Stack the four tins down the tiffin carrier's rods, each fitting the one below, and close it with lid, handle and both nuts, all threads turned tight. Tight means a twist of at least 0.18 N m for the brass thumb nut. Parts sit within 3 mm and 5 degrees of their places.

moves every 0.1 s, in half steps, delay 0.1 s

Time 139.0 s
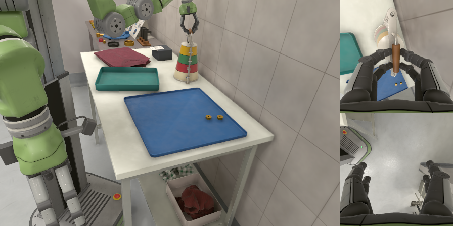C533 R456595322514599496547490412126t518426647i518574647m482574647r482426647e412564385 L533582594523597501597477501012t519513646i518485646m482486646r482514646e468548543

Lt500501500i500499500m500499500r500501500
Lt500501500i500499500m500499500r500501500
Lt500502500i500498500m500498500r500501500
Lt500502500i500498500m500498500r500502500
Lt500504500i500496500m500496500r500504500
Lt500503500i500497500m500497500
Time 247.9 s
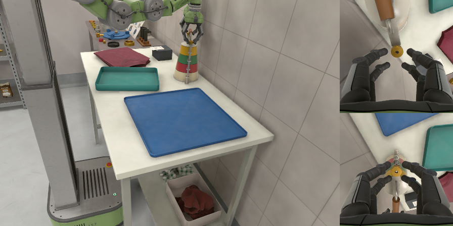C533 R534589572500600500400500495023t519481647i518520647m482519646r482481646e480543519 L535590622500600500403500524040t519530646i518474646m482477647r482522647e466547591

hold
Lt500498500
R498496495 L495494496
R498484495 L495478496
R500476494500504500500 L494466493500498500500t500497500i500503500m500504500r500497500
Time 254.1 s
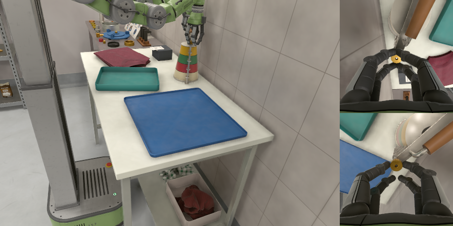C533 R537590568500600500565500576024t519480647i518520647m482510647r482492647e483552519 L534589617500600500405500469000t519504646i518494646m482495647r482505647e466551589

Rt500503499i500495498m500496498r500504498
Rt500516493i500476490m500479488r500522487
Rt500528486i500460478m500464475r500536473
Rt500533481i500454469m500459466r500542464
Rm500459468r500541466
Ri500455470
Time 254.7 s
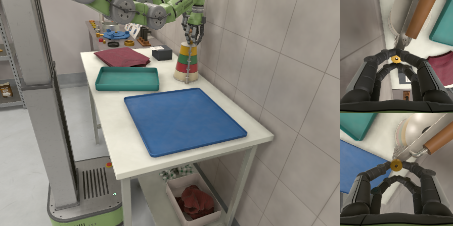C533 R537590568500600500565500576018t519483646i518518646m482505645r482496645e483552519 L534589617500600500405500469000t519503645i518496645m482495647r482505647e466551589

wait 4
R497496497
hold
hold
R495496496500516500500
R493496495500528500500
R493496495502524501500
hold
hold
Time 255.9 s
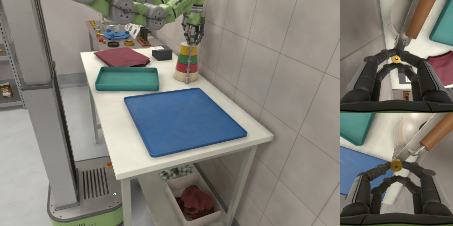C533 R537590568500600500575500566018t518483646i518518646m482505645r482496645e483553518 L534589617500600500405500469000t519503645i518496645m482495647r482505647e466551589

R495496496500516500500
R493496495500530500500
R495496496500524500500
hold
R497496497
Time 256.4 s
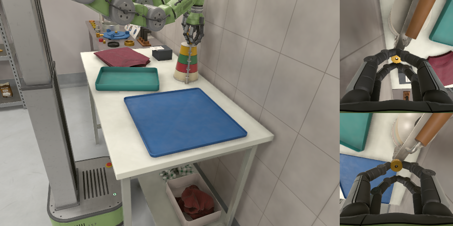C533 R536590568500600500583500556018t518483646i518518646m482505645r482496645e482553518 L534589617500600500405500469000t519503645i518496645m482495647r482505647e466551589

hold
hold
R495496496500518500500
R493496495500530500500
R493496495500524500500
hold
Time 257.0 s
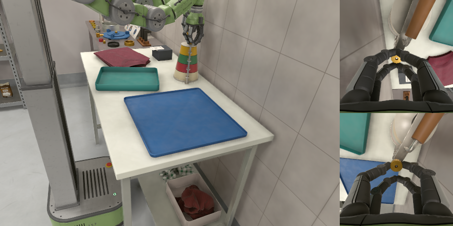C533 R536590567500600500589500545018t518483646i518518646m482505645r482496645e482554518 L534589617500600500405500469000t519503645i518495645m482495647r482505647e466551589

R497496497
hold
R497496497500506500500
R495496496500518500500
R493496495500530500500
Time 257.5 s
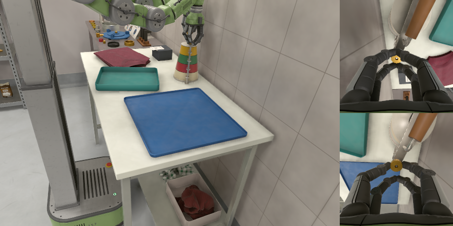C533 R535590567500600500592500540018t517483646i518518646m482505645r482496645e482554518 L534589617500600500405500469000t519503645i518495645m482495647r482505647e466551589

R493496495500524500500
hold
Ri499455470
Ri499455470
R497496497502506501500i498455470
R495496496502518501500i498455470e500492496 Le500502500
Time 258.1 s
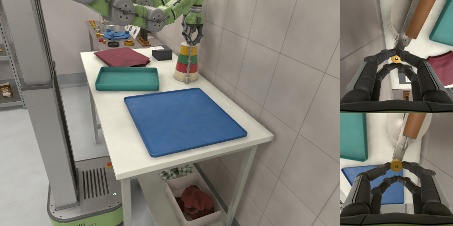C533 R535590567500600499595500531018t517483646i518518646m482505645r482496645e482555518 L534589617500600500405500469000t519503645i518495645m482495647r482505647e466551589

R493496495500530500500i498455470
R493496495500524500500i498455470
Ri498455470
Ri498455470
Ri498455470
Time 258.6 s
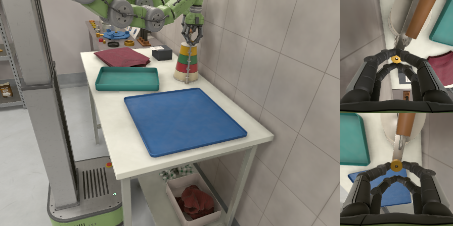C533 R534590567499600500598501518019t517483646i518518646m482505645r482496645e481554517 L534589617500600500405500469000t519503645i518496645m482495647r482505647e466551589

R497496497501506498500i498455470
R495496496501518498500t502531482i497455470
R493496495500530500500i497455470
R495496496500526500500i497455469
Ri497455470 L493502497
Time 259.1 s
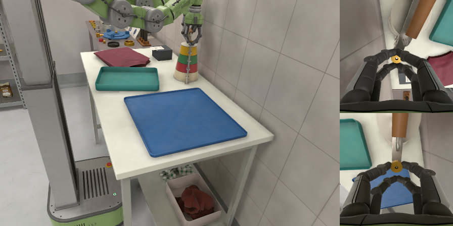C533 R534590568500600500600500504017t518484645i518517646m482505645r482496645e481555518 L534589617500600500405500469000t519503645i518496645m482495647r482505647e466551589

Ri497456470
Ri497456470
Rt500524488i497464480m500468478r500533477
Rt500509497i499487495m500488494r500513494
Rt500499500i500501500m500500501r500499500
Rt500499500m500501500
Rt500499500i500501500m500501500r500499500
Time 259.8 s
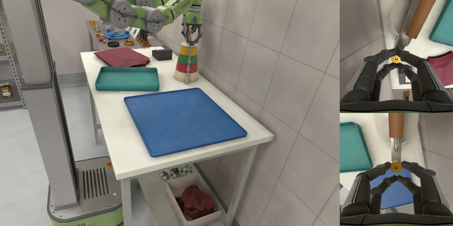C533 R534590567500600500600500503022t518481646i518519647m482507646r482494646e481555518 L534589617500600500405500469000t519503645i518495645m482495647r482505647e466551589

Rt500499499i500501499m500502499r500499499
Rt500495500i500505500m500507500r500494500
Rt501489500i500510500m500516500r500484500
Ri500508500m500516501r500482501
R495498496t500496501i500504500
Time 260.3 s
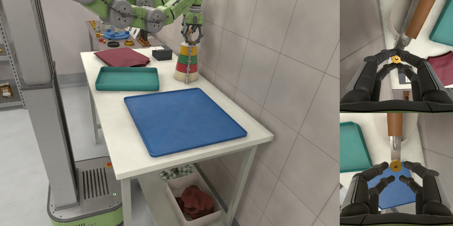C533 R534590567500600500600500502037t518473646i518526646m482517646r482485646e481555517 L534589617500600500405500469000t519503645i518495645m482495647r482505647e466551589

Rt500501500i500499500
Rt500504500r500497500
R497498497500498500500t500503500
R497498497500492500500m500501500
R500496496500484500500
